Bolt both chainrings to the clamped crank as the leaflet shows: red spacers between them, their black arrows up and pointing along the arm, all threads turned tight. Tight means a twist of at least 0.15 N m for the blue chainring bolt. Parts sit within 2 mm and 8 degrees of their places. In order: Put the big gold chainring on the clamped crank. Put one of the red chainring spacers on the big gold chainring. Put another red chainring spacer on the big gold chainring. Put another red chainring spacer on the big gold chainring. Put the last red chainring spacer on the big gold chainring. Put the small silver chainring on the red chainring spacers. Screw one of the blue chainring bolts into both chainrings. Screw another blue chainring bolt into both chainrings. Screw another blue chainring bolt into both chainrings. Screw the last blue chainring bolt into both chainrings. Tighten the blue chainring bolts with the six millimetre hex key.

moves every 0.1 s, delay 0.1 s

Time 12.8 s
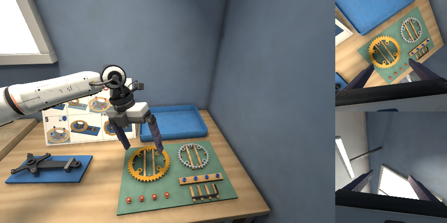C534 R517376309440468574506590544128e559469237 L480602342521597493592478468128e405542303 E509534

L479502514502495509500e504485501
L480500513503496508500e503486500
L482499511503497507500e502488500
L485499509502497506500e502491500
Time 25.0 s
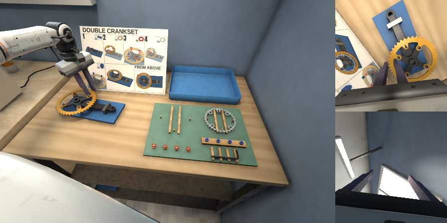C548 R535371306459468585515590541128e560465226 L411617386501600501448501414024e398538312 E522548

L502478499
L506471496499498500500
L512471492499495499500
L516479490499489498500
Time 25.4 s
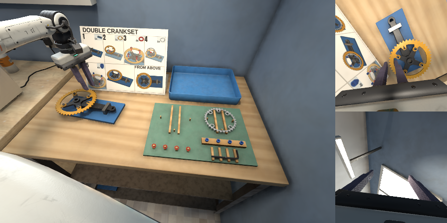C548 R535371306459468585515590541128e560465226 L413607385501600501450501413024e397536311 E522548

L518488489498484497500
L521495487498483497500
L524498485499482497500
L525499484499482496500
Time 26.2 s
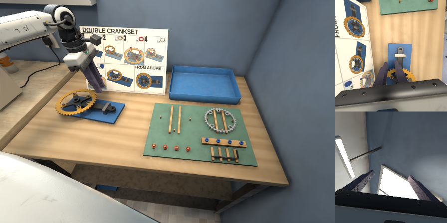C548 R535371306459468585515590541128e560465226 L433602372510599501500501400024e391535306 E522548

L525500484500482496500
L525501483500482496500
L525501482500482496500
L524500482501482496500e494498493
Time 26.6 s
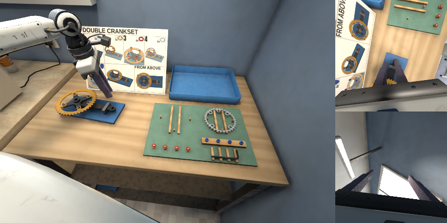C548 R535371306459468585515590541128e560465226 L444603365514599506528501404024e388535303 E522548

L523499482501482496500
L523500481501481496500
L523501481501482496500
L523500481501482497500
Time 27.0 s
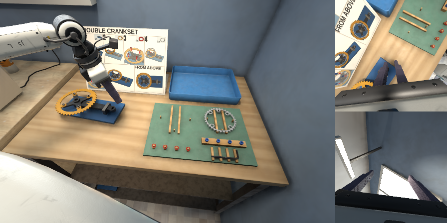C548 R535371306459468585515590541128e560465226 L455603356517598512554501416024e386535300 E522548

L522500480502482497500
L522500479502482497500
L522500479502482497500
L522500479502482497500
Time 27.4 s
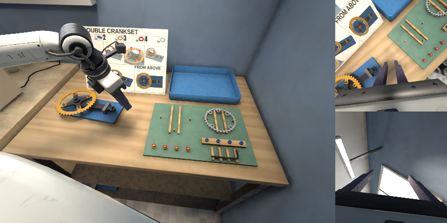C548 R535371306459468585515590541128e560465226 L465603347517596521575501434024e386535300 E522548

L521500479503482498500
L520500478503481498500e514494514
L520500477502481498500e518492517
L520500478503482498500
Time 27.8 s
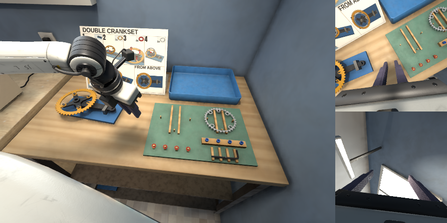C548 R535371306459468585515590541128e560465226 L473603339513595529589501454024e390534305 E522548

L520501478503482499500
L520501477503482499500
L520501478503482499500
L518504480503481499500
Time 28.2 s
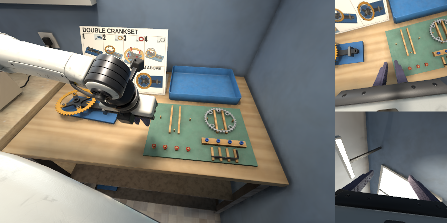C548 R535371306459468585515590541128e560465226 L483603328505593537599501484024e404531315 E522548

L515508483503481499500
L512516486502483500500e542505516
L509523489501485500500e536509511
L505523494500489500500
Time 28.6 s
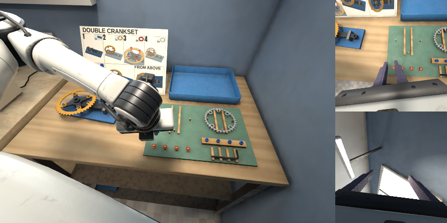C548 R535371306459468585515590541128e560465226 L489608321495591541599501511024e424532325 E522548

L502519498499493500500
L500512500500496499500
L500506500
L500502500500500500500
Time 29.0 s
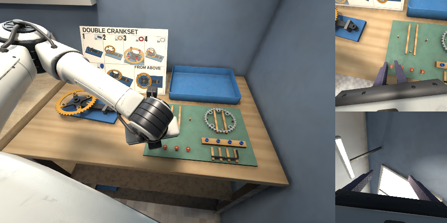C548 R535371306459468585515590541128e560465226 L490615319491591540598500521024e431537327 E522548

L500501500
hold
hold
L500508500
L499515500500501500500
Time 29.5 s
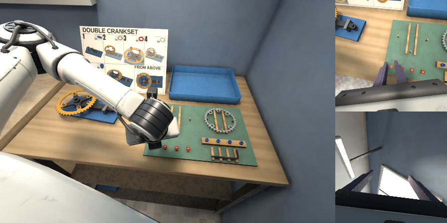C548 R535371306459468585515590541128e560465226 L490616320491591540598500521024e431537327 E522548

L499515500
L500512500
L500508499
L500504500
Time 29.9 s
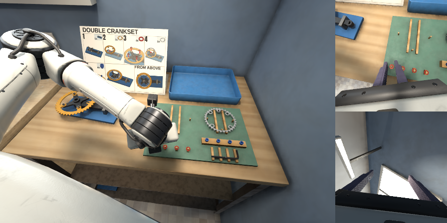C548 R535371306459468585515590541128e560465226 L490622320491591540598500520024e432541327 E522548

L500501500
hold
L500500500499500500486
L500500500
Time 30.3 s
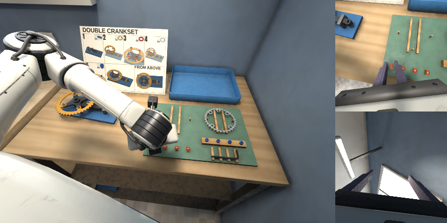C548 R535371306459468585515590541128e560465226 L490623320492591540598500520024e432542327 E522548

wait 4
L500500500500500500495
L500500500500500500504
hold
hold
L500490500
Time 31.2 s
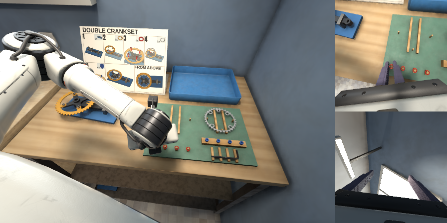C548 R535371306459468585515590541128e560465226 L490623320492592539598501520015e431542327 E522548

L499479500
L494468503e488479497
L487461508500499500500e478475494
L477466515500497500500e465480489
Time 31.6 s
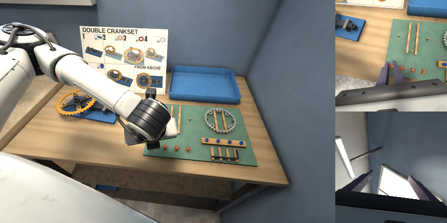C548 R535371306459468585515590541128e560465226 L489614320492591540598500520015e428537326 E522548

L466476522500495500500e455488483
L460487526500494500500
L458495527500494501500
L457499528501495501500
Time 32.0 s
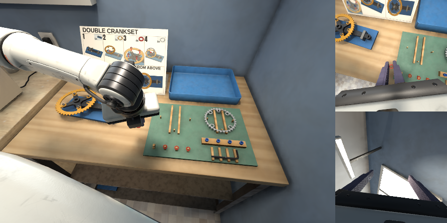C548 R535371306459468585515590541128e560465226 L475603329490592538597499526015e409531319 E522548

L457500528501495500500
L457500528501495500500
L457500528501494501500
L457500528501494501500
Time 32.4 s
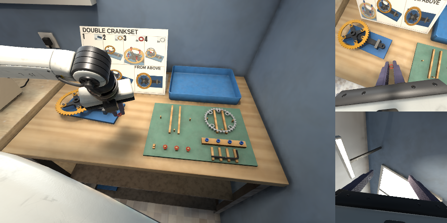C548 R535371306459468585515590541128e560465226 L456603341487592538594499533015e391535305 E522548

L457500528500495500500
L457500528500495500500
L457500528501495500500
L457500528501495501500
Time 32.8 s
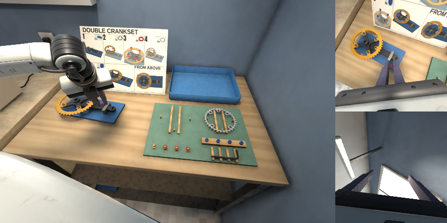C548 R535371306459468585515590541128e560465226 L439603352484592537592500540015e381537294 E522548

L457500527501495501500
L458500527501494500500
L457499528501494500500
L457499528500495500500
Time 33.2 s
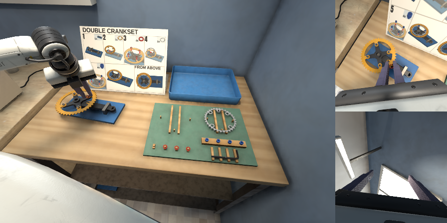C548 R535371306459468585515590541128e560465226 L417603366481592535587500549015e378539289 E522548

L458500527500495500500
L461502526501495501500
L466503523501495501500
L478508515501496501500e503497506
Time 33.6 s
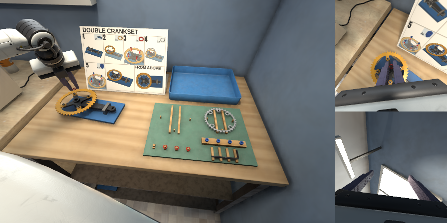C548 R535371306459468585515590541128e560465226 L399603378478592533583500555015e378539289 E522548

L491513507501497500500
L498509503501498500500
L500506500
hold
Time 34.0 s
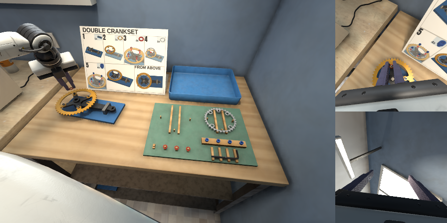C548 R535371306459468585515590541128e559465226 L392607383476591533580499560015e379538291 E522548

L501501499
hold
L500501500
hold
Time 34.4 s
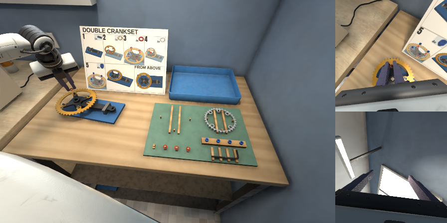C548 R535371306459468585515590541128e559465226 L392608382476591533580499560015e379538291 E522548

hold
L500502500503500502500
L500505500505500504500
L500507500507500506500
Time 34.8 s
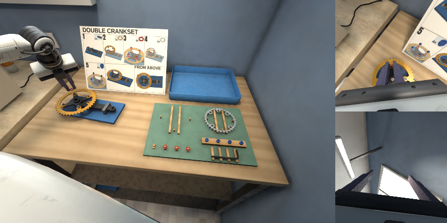C548 R535371306459468585515590541128e559465226 L392608382475591534580499560015e379538291 E522548

L501508499509500507500
L501507499508500505500
L500505500505500503500
L500504500
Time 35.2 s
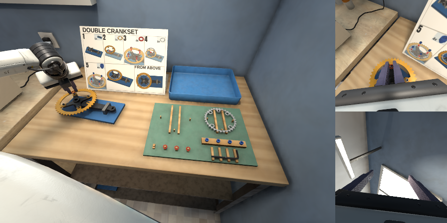C548 R535371306459468585515590541128e559465226 L393612382467583545580500560015e378540289 E522548

L500503500
L499502501
L498502503
L498502502496500498500
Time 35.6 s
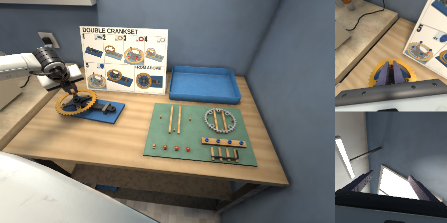C548 R535371306459468585515590541128e559465226 L392613382466582546580499560015e378540289 E522548

L499501501493500495500
L499501501491500493500
L500501500491500493500
L501501500495500496500
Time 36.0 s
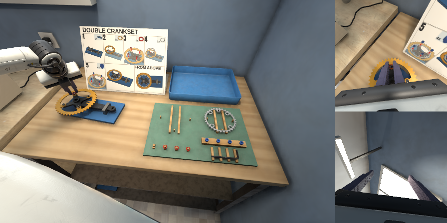C548 R535371306459468585515590541128e559465226 L392614383473589537580500559015e379539291 E522548

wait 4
L500500500500500500510
L500500500500500500508
hold
hold
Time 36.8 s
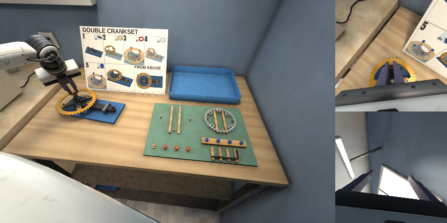C548 R535371306459468585515590541128e559465226 L392614383476591533580499559015e380539292 E522548

hold
hold
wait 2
L500490500
L502480499
